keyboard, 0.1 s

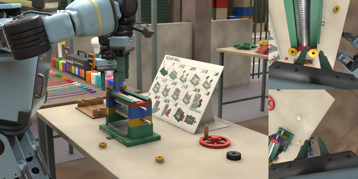R -37 229 1165, -1 100 0, -25 0 -97, 30. L -109 359 1591, 0 100 0, -95 0 -31, 39. Base. Camera 544, 0 23 97, 100 2 0

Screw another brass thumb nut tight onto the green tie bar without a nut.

L> q1
